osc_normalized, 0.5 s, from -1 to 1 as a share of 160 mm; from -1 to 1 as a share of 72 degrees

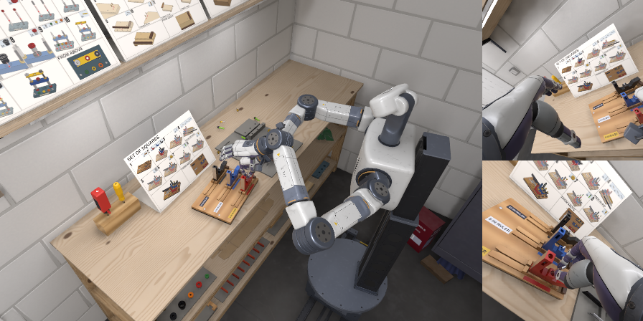R 590 104 102, 5 0 -100, 99 -10 5, 0, tips 16 39 124, 17 55 125, 7 45 63, -10 43 56, -22 42 51. L 559 279 362, 26 0 -97, -97 0 -26, 96, tips 15 12 123, 21 -106 124, 4 -106 125, -13 -107 122, -28 -104 102. Base. Camera 216 1123 1253, 26 -67 -70, -93 -36 -1

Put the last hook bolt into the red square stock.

[-0.008, 0.003, -0.080, 0.000, 0.000, 0.000, 1.00, -0.006, 0.000, 0.001, 0.000, 0.000, 0.000, 0.000, 0.000, 0.000, 0.000, 0.000, 0.000, 0.000, 0.000, 0.000, 0.000, 0.000, 0.000, 0.000, 0.000, 0.000, -1.00, 0.000, 0.000, 0.000, 0.000, 0.000, 0.000, 0.000, 0.000, 0.000, 0.000, 0.000, 0.000, 0.000, 0.000, 0.000, 0.000, 0.000, 0.000]
